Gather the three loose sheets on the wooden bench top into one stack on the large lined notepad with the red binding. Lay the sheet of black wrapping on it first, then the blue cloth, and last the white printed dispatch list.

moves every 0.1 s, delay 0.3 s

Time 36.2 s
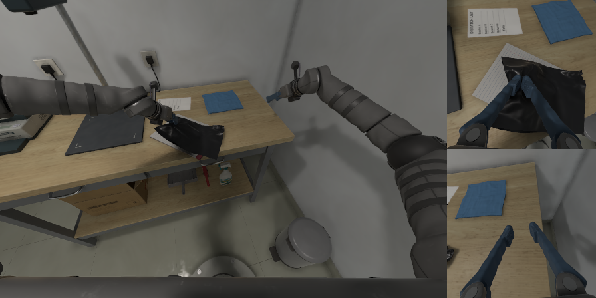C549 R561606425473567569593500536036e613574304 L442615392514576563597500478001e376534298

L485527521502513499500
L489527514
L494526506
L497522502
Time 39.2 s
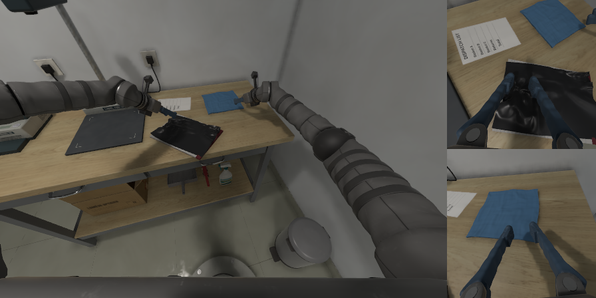C549 R521622446462558572588501547036e572581320 L436615408530575559589500455033e377541301

R500512501 L564504537502490499500
L563506536502490499500
L561507536502491499500
L558512536502491500500
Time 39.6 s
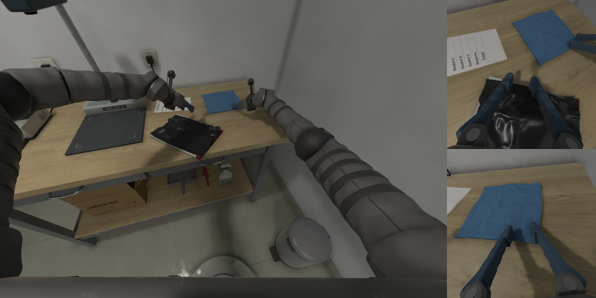C549 R519631449462557572588500547036e561582321 L457615419524574563593500464036e395539314

L545521533502493500500
L531530528
L516534522
L507532516
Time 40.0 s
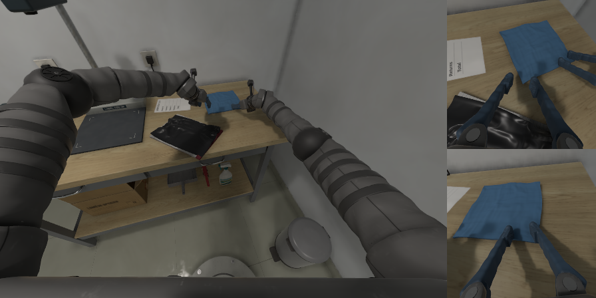C549 R519631449462557573588500547036e560582321 L477617431518573566596500474036e418545323

L502527510
L500521505
L500513503
L500508501
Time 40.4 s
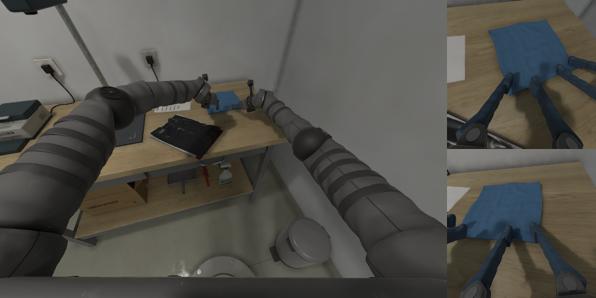C549 R519631449462557573588500547036e560582321 L485627438516573567597500477036e434556326

hold
hold
R500505499499500500492 L500504500500500500492
R499505498499500500490 L501504499500500500490
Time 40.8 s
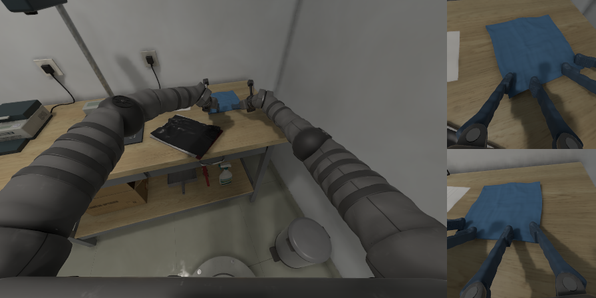C549 R519631449462557573588500547036e560582321 L485632440516572568597500477036e436561326

R498505497499500500490 L502505499500500500490
R496505497 L504505499
R497505497500500500490 L505505500499500500490
R495505496500500500490 L506505500499500500490
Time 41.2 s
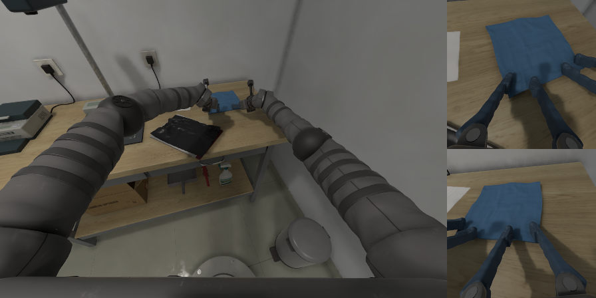C549 R518631449462557573588500547026e560582321 L485632440516572568597500477028e436561326

R495505496499500500490 L506505499499500500490
R494505495 L506505499499500500490
R495505496499500500490 L505504499500500500492
R496505496499500500492 L505504499500500500494
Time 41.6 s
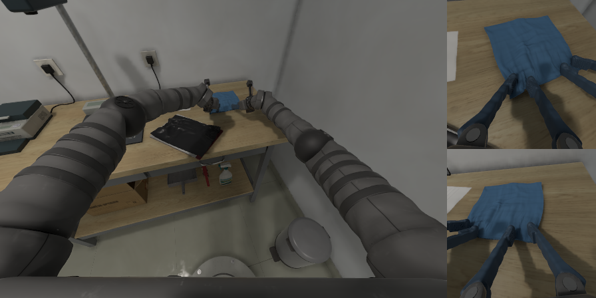C549 R517631448462556573589500547025e561583321 L487632440516572568597500477016e437561326

R498505496
R499503497499500500495 L502502498
R499495497 L502495498
R500484498 L501484499
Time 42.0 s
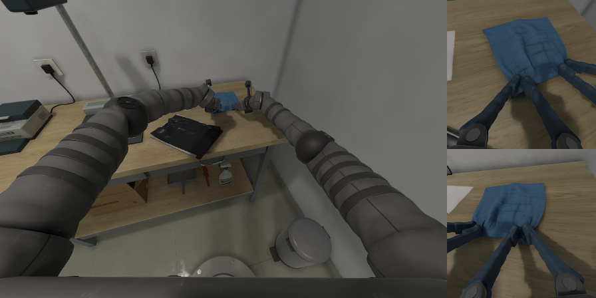C549 R515632447462557573589500546006e563584320 L488632440515571568597501477004e439561326

R500467499 L500466500
R500450500 L499450500e492465500
R500440499 L500440499
R500435499 L500435499
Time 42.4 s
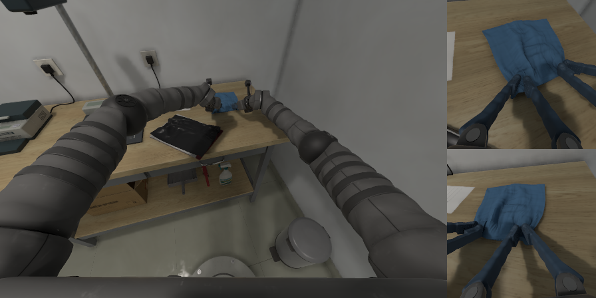C549 R515629446462557573589500546003e565584320 L489630439515572568597501477004e438560325

R499433497 L499433498499501500500
R496434495500501500500 L496433498499503499500
R490436489499504500500 L490436494500507499500
R482441481499507499500 L484440491501511499500
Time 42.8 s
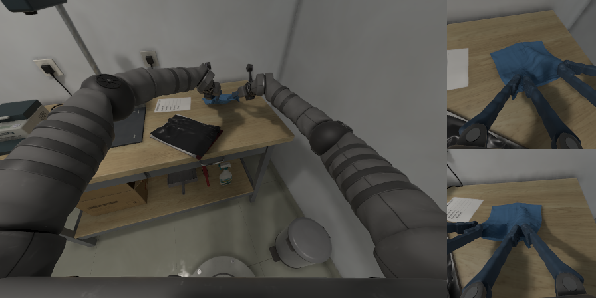C549 R515610446462557573589500546003e570576321 L489611439515571568597501477004e436548325

R475449473498511499500 L478449486502516499500
R470456467498514499500 L473456483502519498500
R466465463498515500500 L469465481502522498500
R463472461498516500500e489466502 L467471480502523498500
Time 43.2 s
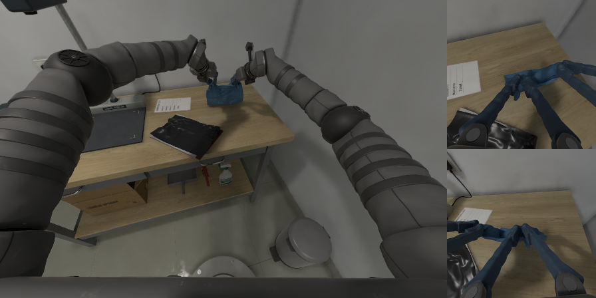C549 R512590443466558574591500542003e574566322 L485590437521571567595500470004e429537323

R462478460498516500500e483456502 L466478479503524498500
R462483459497516499500e476446500 L466483479503524497500
R462489458497516499500e469443497 L464488478503524497500
R462493457497517499500e461446495 L464491478502523498500
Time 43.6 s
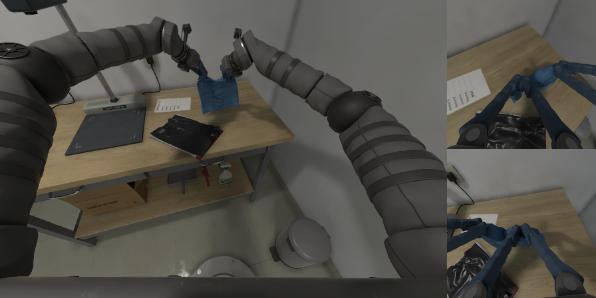C549 R500578431478559578596501527003e574557323 L475579431537569562586499448004e412534319

R463497458497516500500e456453493 L465496478502523498500
R465498460497515500500e453460491 L467497479502522498500
R471500467498513500500e458468490 L473500483502518498500
R478500475499510499500 L479499487502514499500
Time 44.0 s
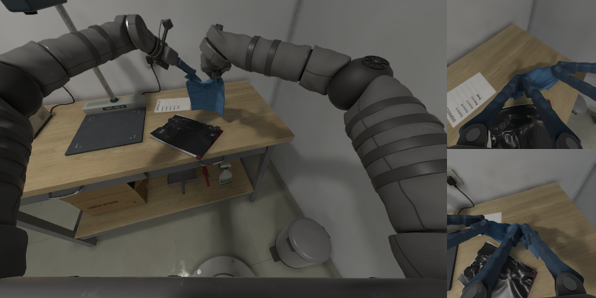C549 R488574417492561579600500509002e566540323 L464575424554567552570499428004e397538314

R487500485 L488500492
R494500493499503500500 L494500496
hold
hold
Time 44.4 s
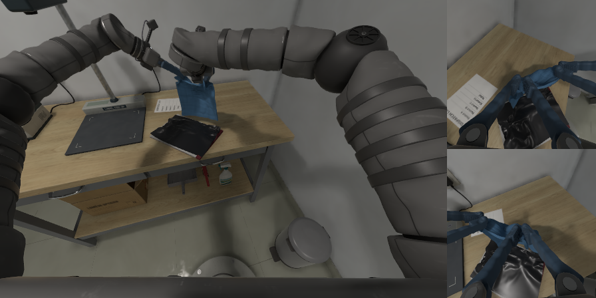C549 R478574407503562578600500496002e552529320 L455574419564564542554500416004e391542312

hold
hold
R500500500500501500500
hold
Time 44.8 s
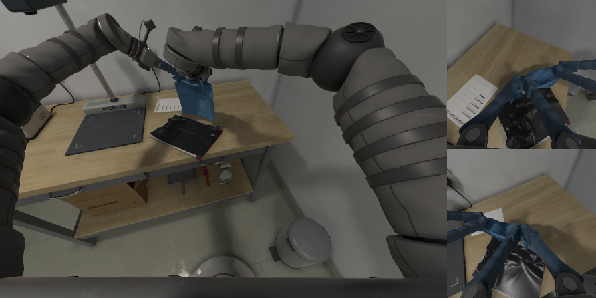C549 R477574406504563578600500494002e550527319 L454574418565564540553500415004e391543312

R499503498 L499503499
R498508496 L498508496
R495517490 L494517490
R491526483 L491527483
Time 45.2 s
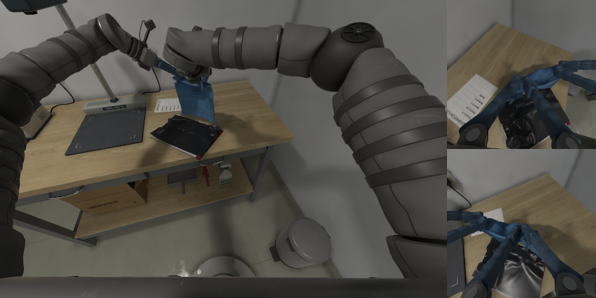C549 R477574406505563578600500494002e549528319 L454574418565564540553500415004e391543312

R487533476e492501499 L486534476
R483537470e487499498 L484537470
R482539466 L481538466
R481539464 L480539464
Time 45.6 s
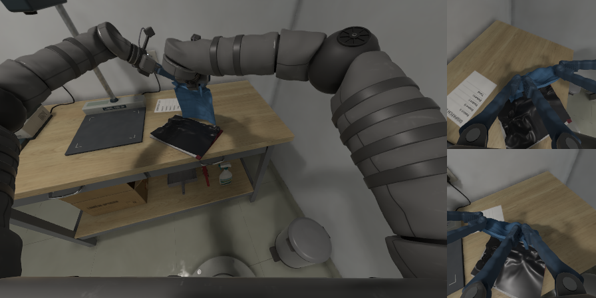C549 R475580402505563578600500494002e549529320 L452580415565564540553500415004e387545310

R481539464498500500500 L480539464499501501500
R481540464497500500500 L481539464498501502500
R481540465496500500500 L481540464497501504500
R481541465495501500500 L481541465497500504500
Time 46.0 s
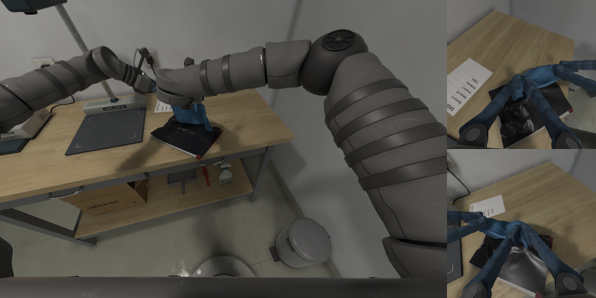C549 R469592392505563578600500494002e545529319 L446593404565564541553500415004e375551301

R482541466495501500500 L481541466497500505500
R483541467495501500500 L482541468497500504500
R484539470496500500500 L484540470497501504500e486505481
R486538474497500500500 L486539473
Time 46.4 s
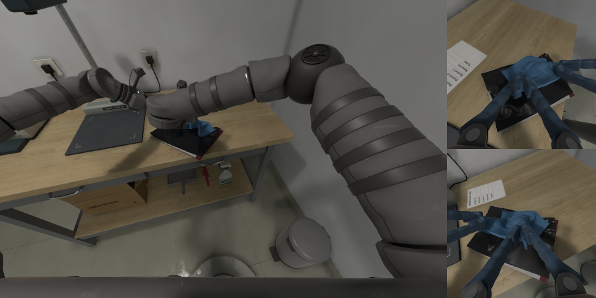C549 R463605380504566575600500494002e539534320 L440606393562568539553500415004e366555292

R488537477 L488536477498501502500
R491534482 L490534482
R493530487 L493530487
R496525494 L496525493
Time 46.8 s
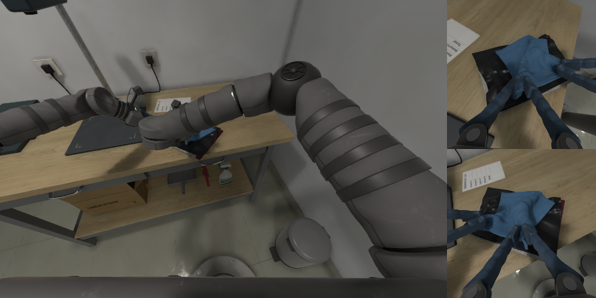C549 R458618371505569572600500494002e533541319 L435618383560571537553500415004e361557285

R498519498 L499518498
R500511500
hold
hold
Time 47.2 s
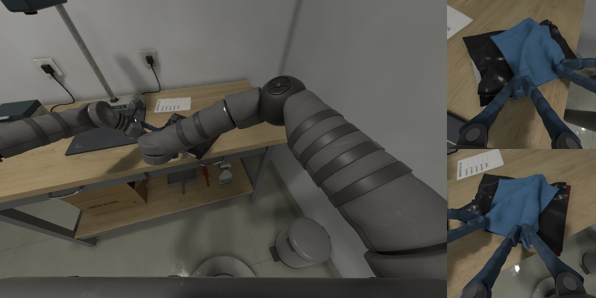C549 R456628367505569572600500494002e528547319 L432628379559572536552500415004e359561282

hold
hold
L500503500
hold
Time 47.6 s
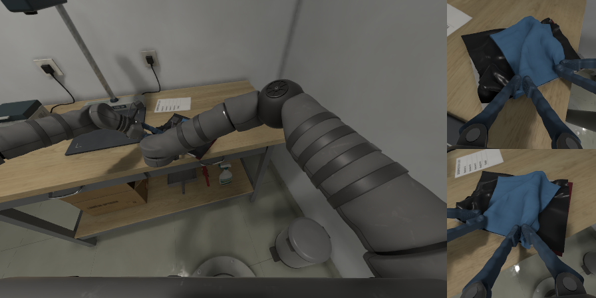C549 R456630367504569572600500494002e528549319 L432629379559572536552500415004e360562282

hold
hold
hold
hold
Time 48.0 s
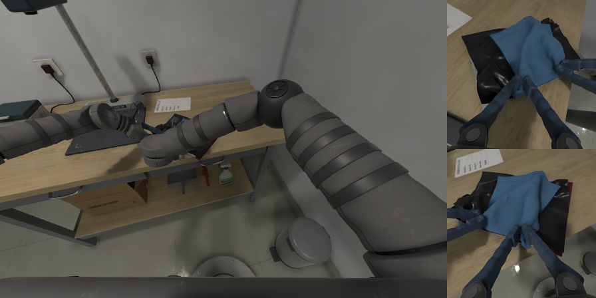C549 R456630367504569572600500494002e528549319 L432629379559572536552500415004e360562282

hold
hold
hold
hold
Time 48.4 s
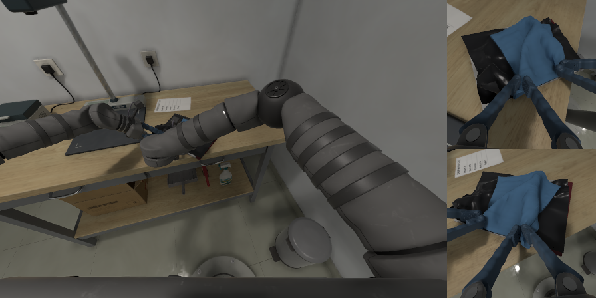C549 R456630367504569572600500494002e528549319 L432629379559572536552500415004e360562282

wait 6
R502500499500500500523 L499503501500500501521
R503500498500500500540 L497503502500500500540
R506500497500500500540 L494502503500500500540
R508499496500500500540 L491502504500500500540
R510499495500500500536 L490502504499500500533
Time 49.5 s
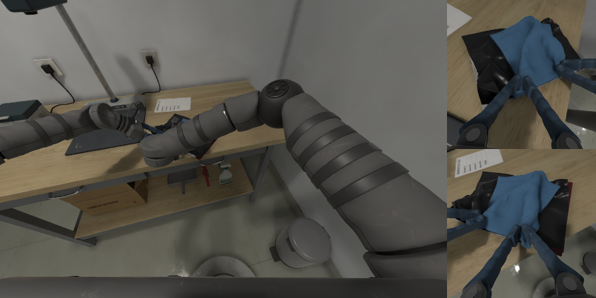C549 R456630367504569572600500494002e528549319 L432629380559572536552500415004e360562282

R510498495 L491501504
R507491496 L492492503500500501500
R504481496 L493480503500499501482
R504465497500499500500 L493464507501496501500
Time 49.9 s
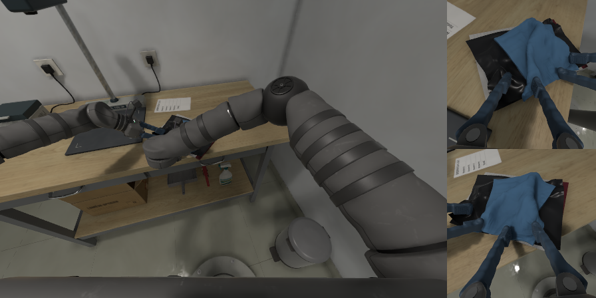C549 R458629365504569572600500494046e530547320 L430629381560572536552499415046e360562282

R509456498499497500500 L494454515502492500500
R523457506499492500500e539461502 L494462529503487499500
R539466514499487500500e559463503 L495478542503481498500
R551478521499482499500e577473503 L497493552504478498500
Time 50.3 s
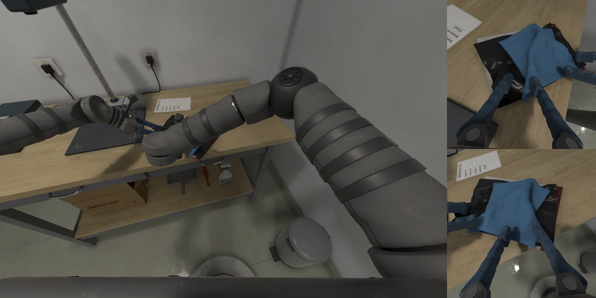C549 R460622364504569572600500495046e533543320 L427622382558572538554500416028e359560282

R557486523499480500500e588486501 L497501557504475498500
R559491524499479500500 L497503557505475498500
R559493525499479500500 L496505558505474498500e524494531
R559493525499479500500 L497504557505475498500
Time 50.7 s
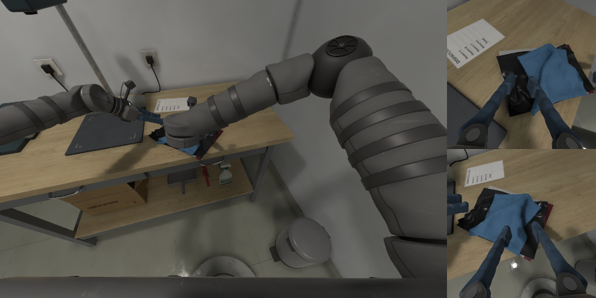C549 R475611369491570571599500513046e556530321 L426615398549569553572502431028e363557287

R559493525499479500500 L497505557505475498500
R560493524499479500500 L497504557505475498500
R560493524499479500500 L496505557505474498500
R558493524499479500500 L496505557505474498500
